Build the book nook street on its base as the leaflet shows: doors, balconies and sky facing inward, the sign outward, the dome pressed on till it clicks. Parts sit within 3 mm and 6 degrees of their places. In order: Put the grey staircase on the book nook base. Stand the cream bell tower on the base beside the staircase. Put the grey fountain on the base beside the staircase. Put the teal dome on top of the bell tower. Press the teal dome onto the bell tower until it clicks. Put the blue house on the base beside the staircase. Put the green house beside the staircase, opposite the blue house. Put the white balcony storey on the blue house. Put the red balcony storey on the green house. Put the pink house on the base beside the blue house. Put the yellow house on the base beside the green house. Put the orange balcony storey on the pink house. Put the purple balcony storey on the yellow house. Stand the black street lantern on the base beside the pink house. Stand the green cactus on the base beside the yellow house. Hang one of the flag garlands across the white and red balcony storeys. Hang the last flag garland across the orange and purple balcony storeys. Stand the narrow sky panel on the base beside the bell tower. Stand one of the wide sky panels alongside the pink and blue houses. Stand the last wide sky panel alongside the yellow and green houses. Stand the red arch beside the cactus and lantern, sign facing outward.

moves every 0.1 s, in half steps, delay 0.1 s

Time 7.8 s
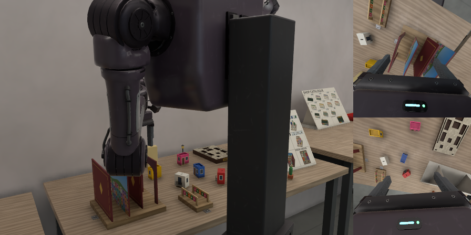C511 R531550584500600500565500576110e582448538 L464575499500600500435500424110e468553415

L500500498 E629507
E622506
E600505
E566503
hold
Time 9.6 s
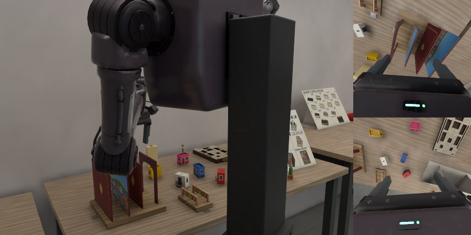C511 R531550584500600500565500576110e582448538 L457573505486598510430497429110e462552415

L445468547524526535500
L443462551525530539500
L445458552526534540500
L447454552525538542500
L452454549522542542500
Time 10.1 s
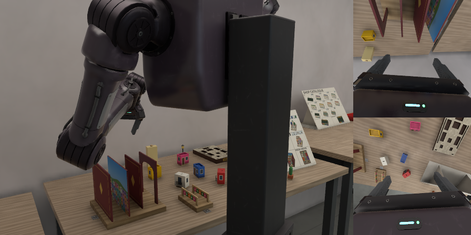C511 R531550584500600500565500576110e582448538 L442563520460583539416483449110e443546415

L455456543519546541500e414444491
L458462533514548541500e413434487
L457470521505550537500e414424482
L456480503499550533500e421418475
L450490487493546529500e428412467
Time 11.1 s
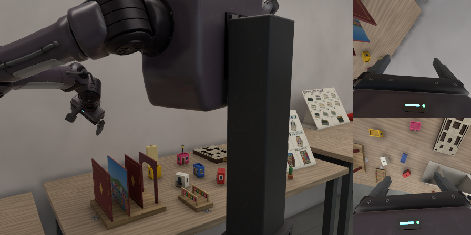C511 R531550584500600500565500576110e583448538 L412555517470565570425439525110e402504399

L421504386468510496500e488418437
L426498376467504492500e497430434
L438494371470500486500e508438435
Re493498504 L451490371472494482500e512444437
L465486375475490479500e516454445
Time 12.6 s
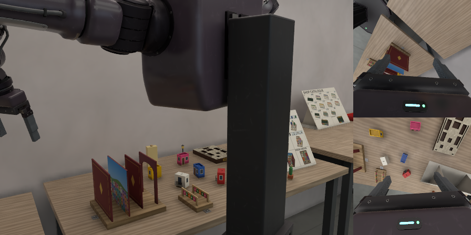C511 R531550583500600500565500576110e582448538 L392547443509595529407498536110e411473353

R503498497 Le498496504
hold
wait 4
L503498497
hold
L502498496
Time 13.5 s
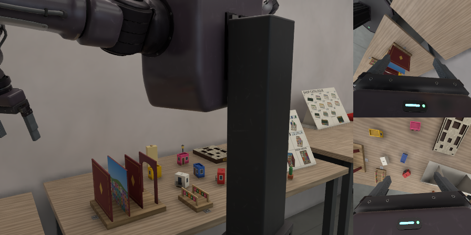C511 R531550583500600500565500576110e582448538 L393547442511595529406500535110e412473352

hold
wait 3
R503498497
R506498498
R509498495500500503500
R510500494
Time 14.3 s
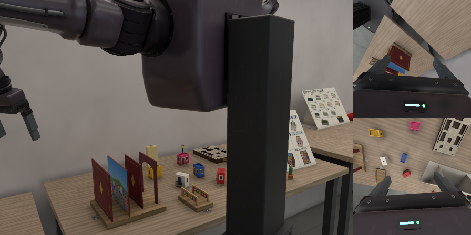C511 R532550584500600500565500576110e583448538 L393547441511595529406500535110e412473352

R510502494500500506500e514514498
R510502494500498506500e519518497
R510502494500498506500e516516497
R509504489498498507500e517518496
R507506486496496508500e520522496
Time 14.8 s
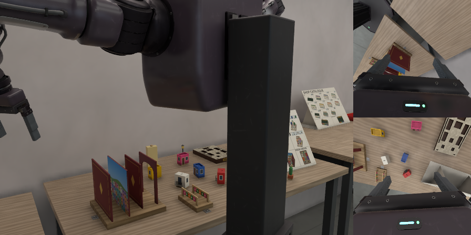C511 R534550582496600499564504577110e588451536 L393547441511595529406500535110e412473352

R506508485496496508500e520526496
R501510483496496508500e520528496
R496512480498494510500e520532496
R491514477496490511500e521538498
R485514476495488512500e514536501
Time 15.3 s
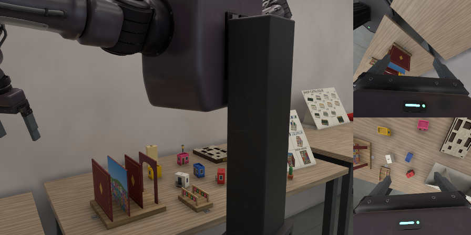C511 R534553579487599495560511579110e594457534 L393547441511595529406500535110e412473352

R478514474495488512500e513540502
R471514472496486514500e513546502
R464514470498484513500e505542506
R460512468498480513500e502540509
R456510467498478513500e499542511
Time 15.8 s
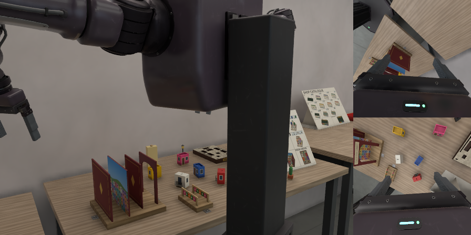C511 R527557572477597489547521586110e598467534 L393547441511595529406500535110e412473352

R452506468499478514500e495542512
R449504467500476513500e489534515
R446498467500474513500e480532520
R446498467502472512500e478528521
R446492470503472510500e474522522
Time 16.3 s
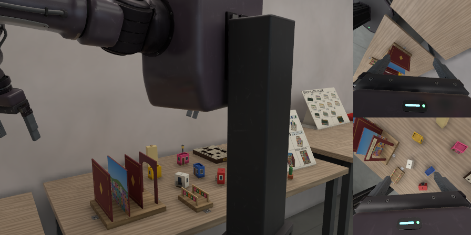C511 R514559564468593481524527593110e596477537 L393547441511595529406500535110e412473352

R451492470505472509500e476518521
R453488472506472508500
R457486474506472508500
R459484477509472508500e474510519
R465484480510472505500e474506519 Le498504504
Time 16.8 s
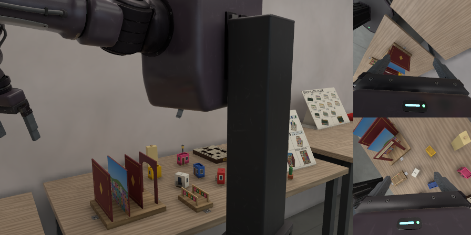C511 R499557556466591477495523597110e590482542 L393547441511595529406500535110e412473352

R470482483510474505500e471490519 Le498506501
R474480488511476504500e475486516
R475478489513474502500e473482518
R479482491511478501500e473484515
R485484494511482501500e478484511
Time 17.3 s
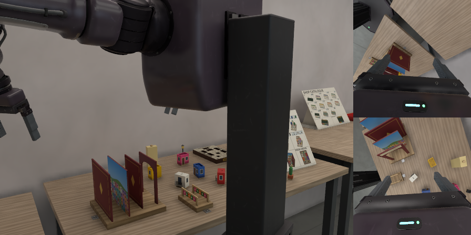C511 R490552552469593478469512594110e582479547 L393547441511595529406500535110e412473352

R489484496511482501500e481484508
R492486496510484499500e481484508
R495486497507488499500e482486507
R497488500507490499500e485482504
R497490500507490499500
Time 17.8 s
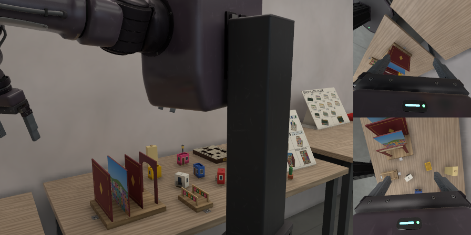C511 R488549552472594482456504590110e579476548 L393547441511595529406500535110e412473352

R498490501506492500500
R500494500504496499500
R502496499503498500500
hold
R502498499
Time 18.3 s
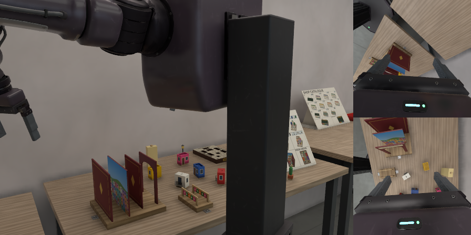C511 R487547552473595485451500587110e578474548 L393547441511595529406500535110e412474352

hold
hold
L502498499
hold
R503498497
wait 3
B500499500
B499494498
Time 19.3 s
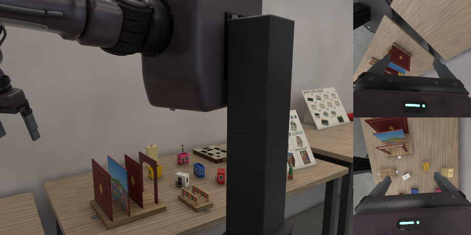C511 R487547552473595485451500587110e578474548 L393547441511595529406500535110e412474352

B498487496
B496480494
B495474492
B494468489
B493463488
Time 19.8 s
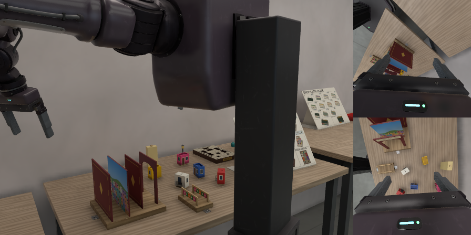C511 R497547559473595486453500588110e587474553 L401547450512595529407500537110e417473359

B492458487
R501498499500498500500 B491453485
B490448483
B490445482
B489442481
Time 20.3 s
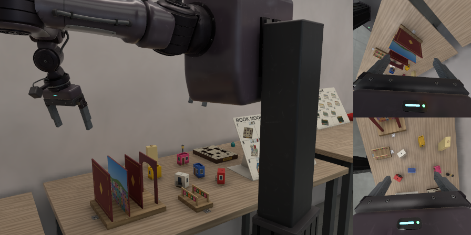C511 R525547576472595487457500590110e613474564 L423547473514595528409500542110e433474380

B488439480
B488437480
B488436480
B488435480
B488435479
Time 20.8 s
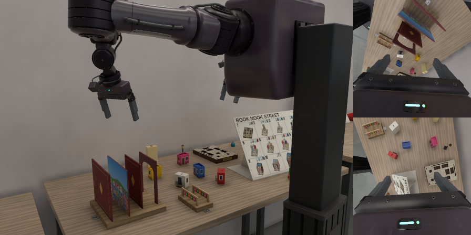C511 R565547597471595489464500593110e650474578 L455547502515595527413500549110e457474408

B488436479
B488438480
R501498496 B488440481
B489443482
B490446483
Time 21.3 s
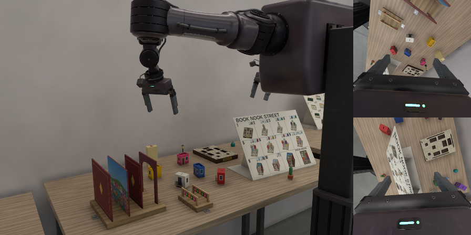C511 R606547615470595491472500596110e689474590 L489547529517595525417500556110e484474435

B491451484
B491455485
B492460487
B494465489
B495471491
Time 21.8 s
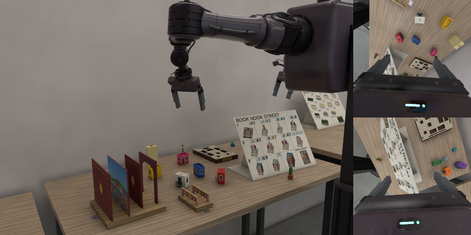C511 R639547627470595493478500597110e724474597 L517547548519595524420500561110e509474457

B496478493
B497484495
B498490497
hold
hold
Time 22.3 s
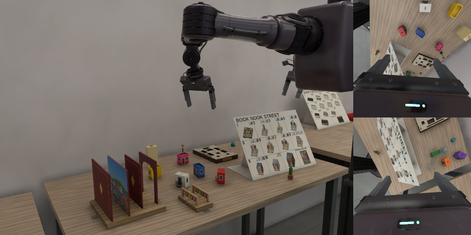C511 R648547630470595493479500598110e733474599 L525547553519595524422500562110e515474462

hold
hold
hold
hold
B501500500
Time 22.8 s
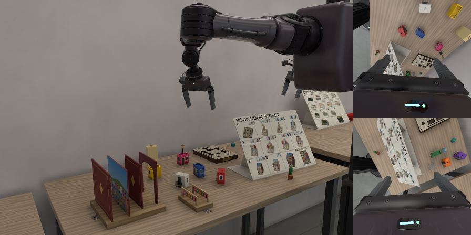C511 R647547629470595493479500598110e733474598 L524547553519595524421500562110e515474462

B506502500
B516505500
B526508500
B535510500
B541511499
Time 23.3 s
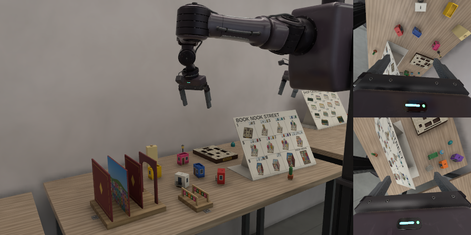C511 R642547635470595494479500598110e728474603 L519546558519595524422500562110e510473467

B544512499
B544513500
B542513500
B538511499
B531509499
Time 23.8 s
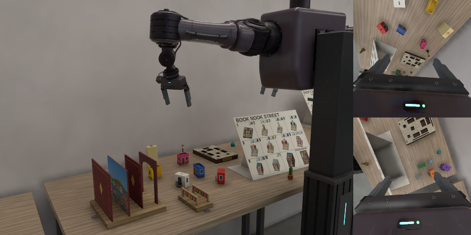C511 R621547653470595494479500598110e708474621 L498547577519595524422500562110e489474486

B522506500
B512503500
hold
hold
hold
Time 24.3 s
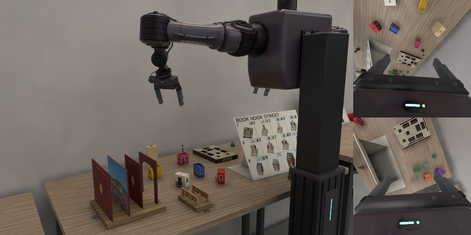C511 R617547658470595494479500598110e703474626 L494547581520595524422500562110e484474490

hold
hold
hold
hold
hold
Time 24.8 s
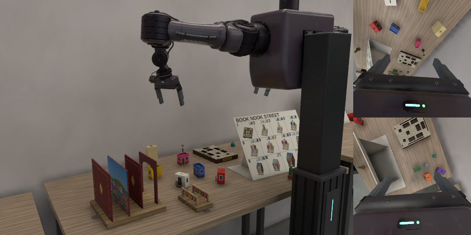C511 R617547658470595493479500598110e703474626 L494547581520595524422500562110e484473491

hold
R502502497 L502502497
R501514498e494512506 L501514498e500512507
R500530500e495530504 L500530500e499530506
R500544500e495542504 L500542500e499542506
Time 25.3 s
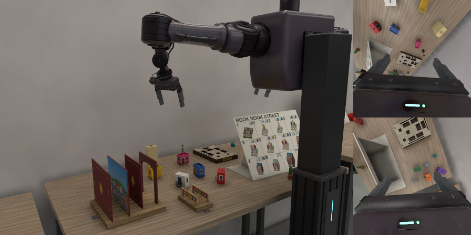C511 R617549657470595494479500598110e703475626 L494549581519595524422500562110e484475490

R501552498e495542504 L501550498e499542506
R502544497e496538502 L502546497e500538504
R502540497e496538502 L502540497e500538504
R502540497e495542504 L502540497e500542504
R501540498e495542504 L501540498e499542506
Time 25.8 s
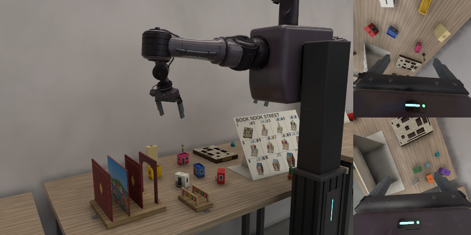C511 R617562657470595494479500598110e703486626 L494562581519595524422500562110e484486490

R501540498e495540504 L501540498e499540506
R501534498e496536502 L501534498e499536506
R503522499e496532502 L501524498e500532504
Re496518502 Le500518504
hold
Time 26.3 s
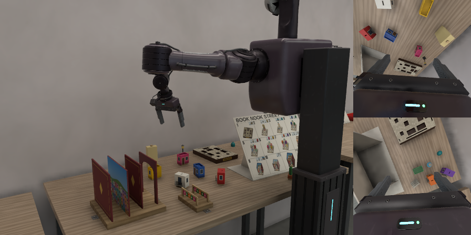C511 R617571658470595494479500598110e703497626 L494571581519595524422500562110e484497491

hold
hold
hold
R506512499500498500472
R512526500501496498500
R521544504501488494500
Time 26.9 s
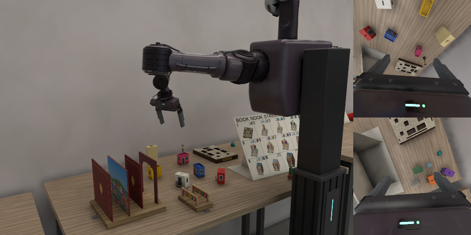C511 R618572658470595493479500598110e703498626 L494571581519595524422500562110e484498491

R531562507502480489500
R537580509505470484500
R543588510509464482500
R543588510511460483500
R543586510511460483500
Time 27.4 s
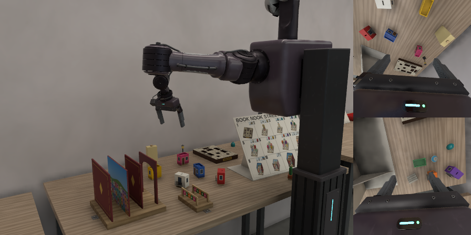C511 R626590660483598491458500591082e699500630 L494571581519595524422500562110e484498491

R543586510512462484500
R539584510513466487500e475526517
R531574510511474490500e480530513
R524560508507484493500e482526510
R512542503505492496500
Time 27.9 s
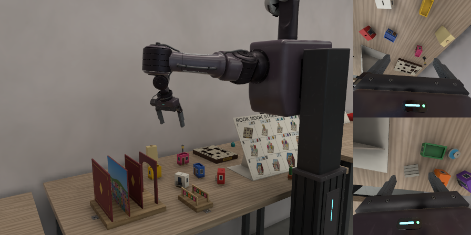C511 R637616664499600498429500571082e692507635 L494571581519595524422500562110e484498490

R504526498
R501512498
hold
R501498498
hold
